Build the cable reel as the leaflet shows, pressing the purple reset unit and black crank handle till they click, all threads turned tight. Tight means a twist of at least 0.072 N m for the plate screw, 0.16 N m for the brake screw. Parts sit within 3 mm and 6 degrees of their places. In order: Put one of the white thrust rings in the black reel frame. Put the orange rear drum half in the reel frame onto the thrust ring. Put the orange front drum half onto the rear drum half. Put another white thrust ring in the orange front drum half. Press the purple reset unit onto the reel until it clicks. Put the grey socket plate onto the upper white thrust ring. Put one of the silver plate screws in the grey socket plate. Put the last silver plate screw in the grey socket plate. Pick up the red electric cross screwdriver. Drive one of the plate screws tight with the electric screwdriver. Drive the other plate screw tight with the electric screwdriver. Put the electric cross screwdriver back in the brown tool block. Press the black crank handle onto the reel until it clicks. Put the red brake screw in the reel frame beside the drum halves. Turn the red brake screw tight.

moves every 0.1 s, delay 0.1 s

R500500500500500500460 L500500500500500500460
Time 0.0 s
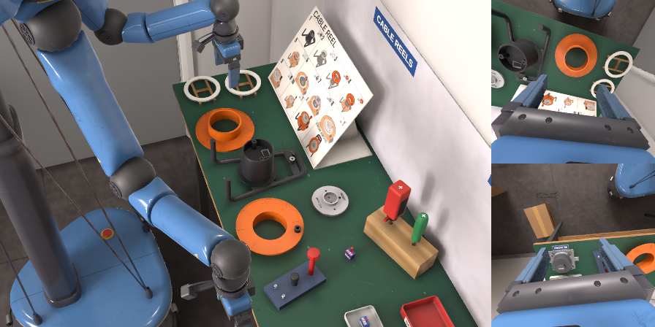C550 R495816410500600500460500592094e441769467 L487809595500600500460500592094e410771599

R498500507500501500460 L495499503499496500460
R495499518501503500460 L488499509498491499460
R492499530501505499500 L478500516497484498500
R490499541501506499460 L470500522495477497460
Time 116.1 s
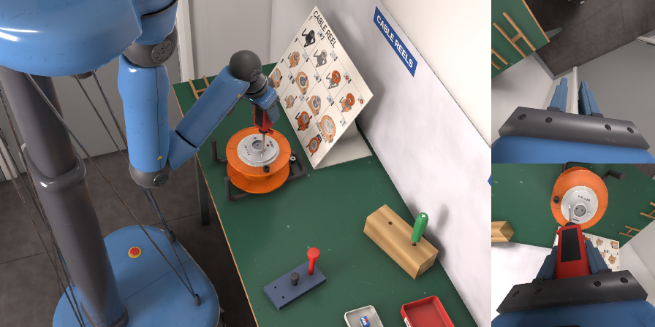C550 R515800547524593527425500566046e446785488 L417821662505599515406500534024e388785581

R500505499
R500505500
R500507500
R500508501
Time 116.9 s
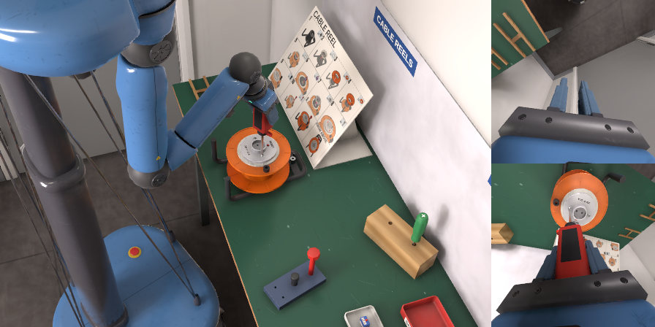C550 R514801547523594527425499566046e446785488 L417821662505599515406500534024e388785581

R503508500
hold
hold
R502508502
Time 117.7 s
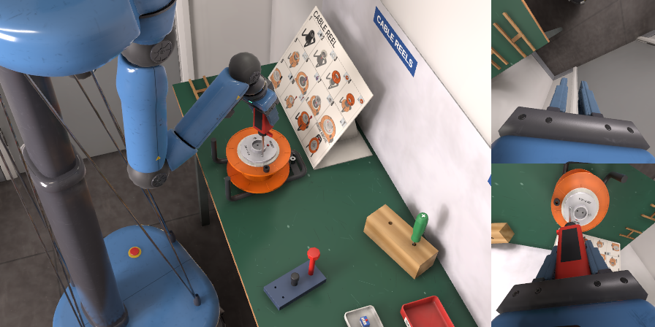C550 R514802547523594527425499566046e446785488 L417821662505599515406500534024e388785581

R503508501
hold
hold
R502508501
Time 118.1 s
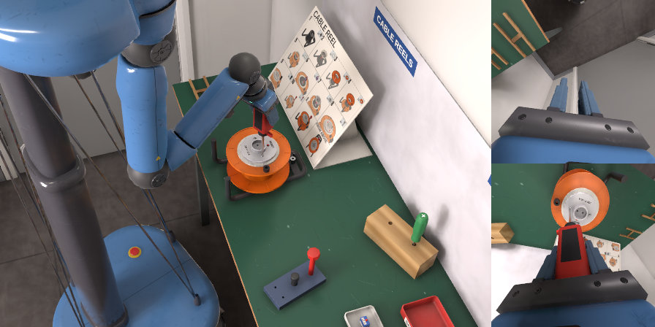C550 R514802547523594527425500566046e446785488 L417820662505599515406500534024e388785581

hold
hold
R501508501
R502508502
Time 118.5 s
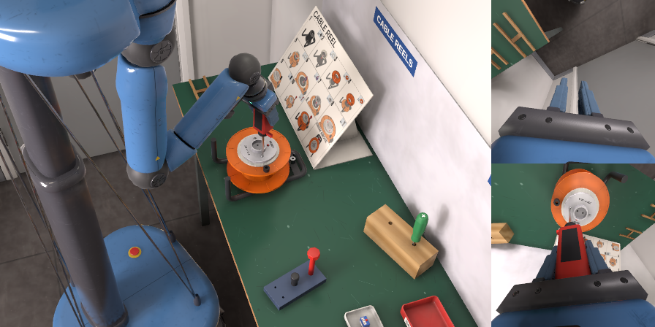C550 R514802547523594527425499566046e445785488 L417821662505599515406500534024e388785581

hold
hold
hold
hold
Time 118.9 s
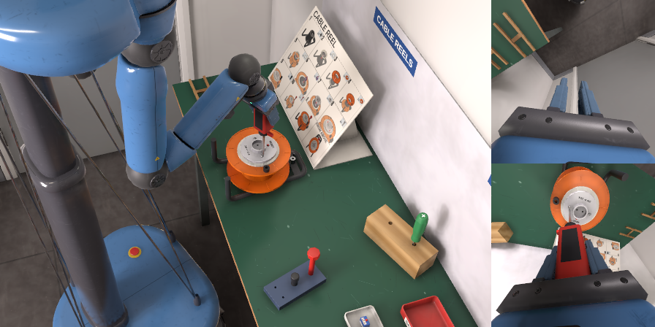C550 R515802547525593527425501566046e445785488 L417821662505599515406500534024e388785581

hold
hold
hold
hold
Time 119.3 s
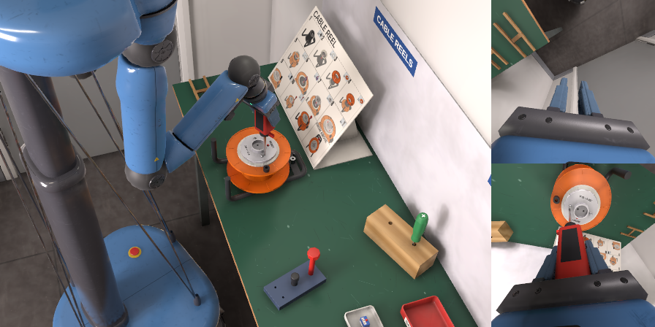C550 R515803547526593527425501566046e444785487 L417821662505599515406500534024e388785581

hold
hold
hold
hold
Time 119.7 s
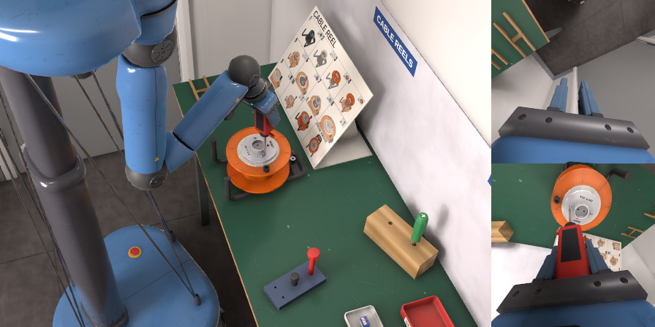C550 R515803547526593527425502566046e444785487 L417820662505599515406500534024e388785581

hold
hold
hold
hold
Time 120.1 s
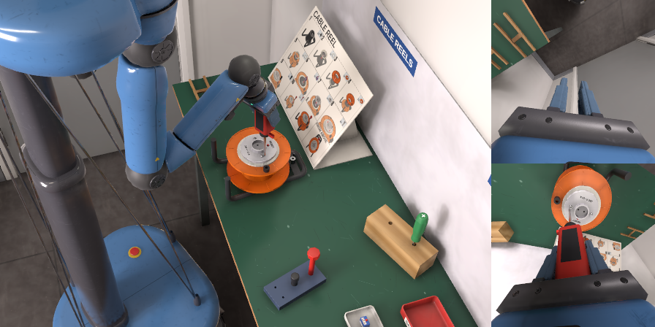C550 R515803547526593526425502566046e444785487 L417820662505599515406500534024e388785581

hold
hold
hold
hold
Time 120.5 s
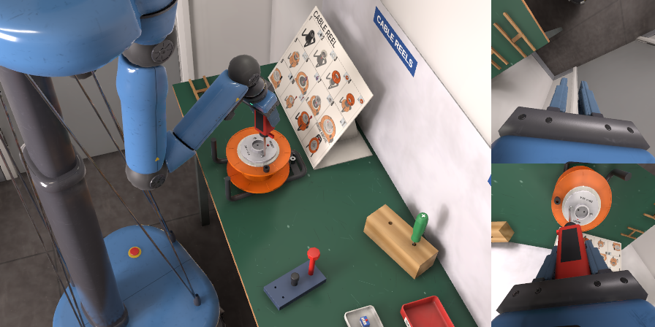C550 R515803547526593526425502566046e444785487 L417821662505599515406500534024e388785581

hold
hold
hold
hold
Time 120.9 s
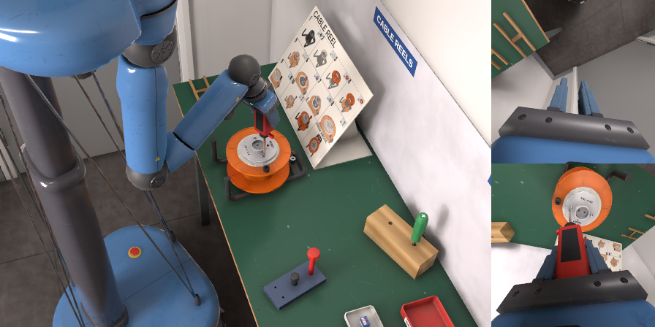C550 R515803547525593525425502566046e445785487 L417820662505599515406500534024e388785581

hold
hold
hold
hold
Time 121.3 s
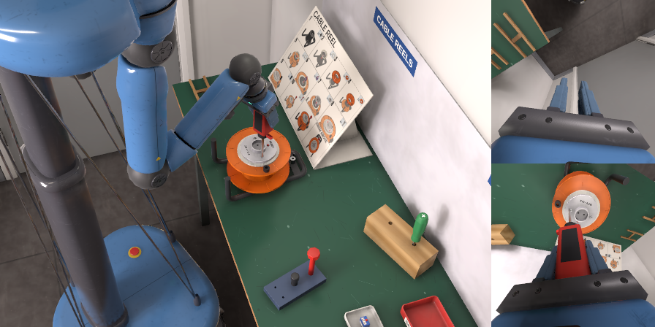C550 R514803546523594525425501566046e445785488 L417820662505599515406500534024e388785581

R502499503
R502494502
R502487502
R501483502
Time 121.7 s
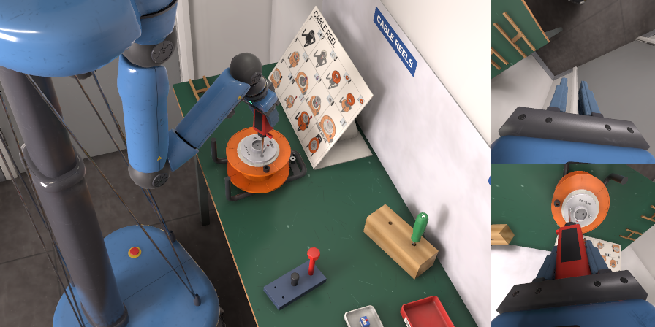C550 R515801547524593527425500566046e446785488 L417821662505599515406500534024e388785581

R499484500
R499486499
R499496499
R500506500
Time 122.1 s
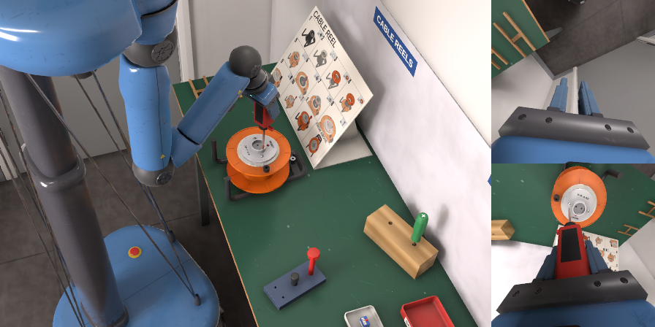C550 R515796547524593527425500566046e448785490 L417821662505599515406500534024e388785581

R500508500
R500504500
hold
hold
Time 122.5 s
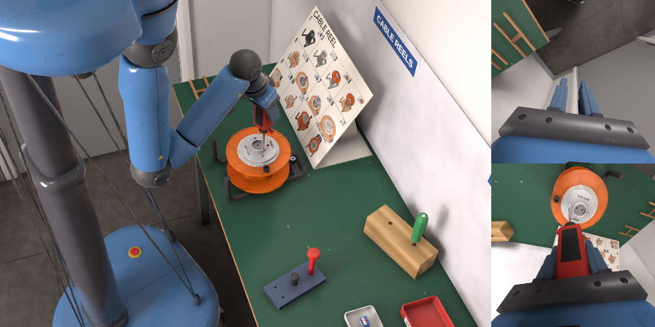C550 R515799547524593527425500566046e446785489 L417821662505599515406500534024e388785581

hold
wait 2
R499503500
R499506501499500500500
R499506501
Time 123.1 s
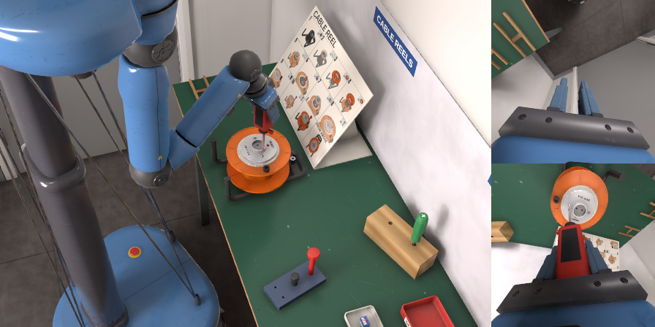C550 R515800547524593526425500566046e446785488 L417821662505599515406500534024e388785581

R500505500
R500505500
R500505500
R500504500
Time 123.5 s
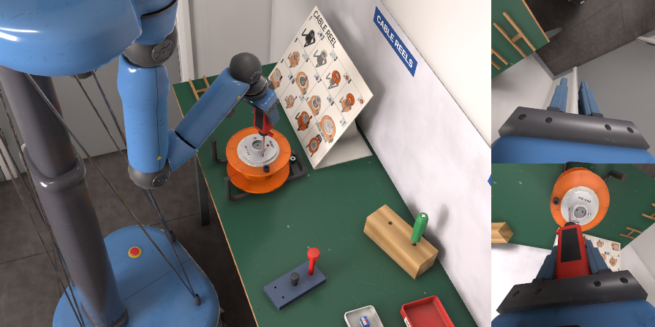C550 R515802547524593526425501566046e446785488 L417821662505599515406500534024e388785581

hold
hold
hold
hold
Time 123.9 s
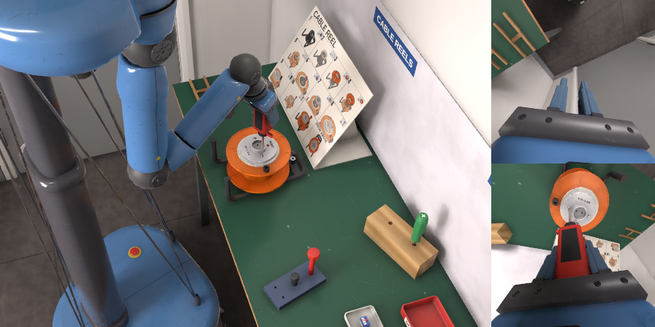C550 R515803548523594526425500566046e445785488 L417821662505599515406500534024e388785581

R501502500
hold
hold
hold
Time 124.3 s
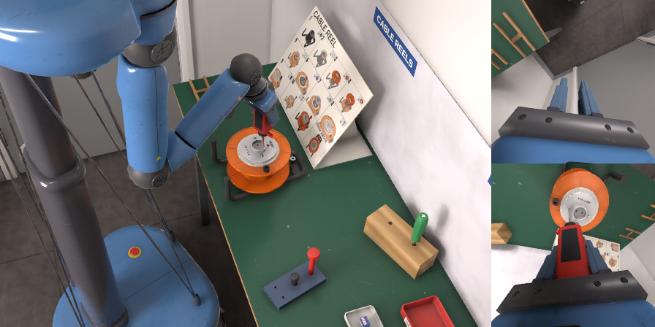C550 R515803547523594527425500566046e445785488 L417821662505599515406500534024e388785581

hold
R501503500
hold
hold
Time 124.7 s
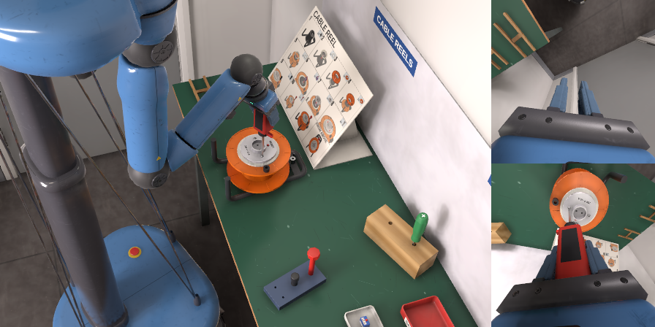C550 R515803547523594527424500565046e445785488 L417821662505599515406500534024e388785581

hold
hold
R501504500
hold
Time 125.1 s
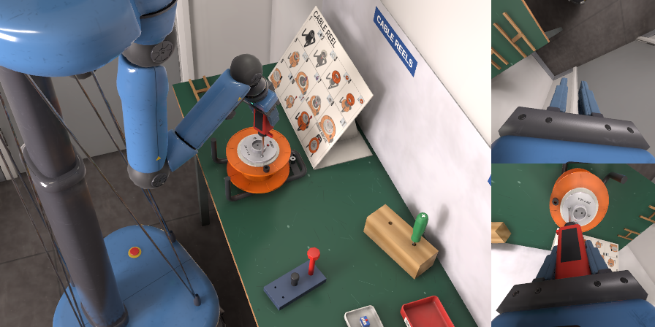C550 R515803547523594527424500565046e445785488 L417821662505599515406500534024e388785581

hold
hold
hold
hold
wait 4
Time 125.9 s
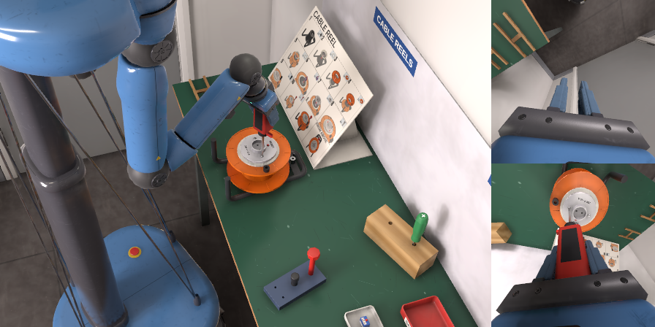C550 R514803548523594526424500566046e445785488 L417821662505599515406500534024e388785581

hold
hold
hold
hold
hold
